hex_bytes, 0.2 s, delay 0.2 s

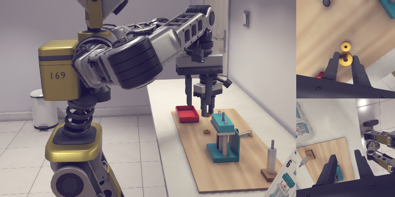R 122 288 921, 0 100 0, -100 0 -6, 37. L 218 484 1380, -1 100 0, -81 0 -58, 26. Base. Camera 581, -1 29 96, 100 3 0

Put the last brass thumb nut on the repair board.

800800800800800800AA075A7EA8997FA802A09FFC800800800
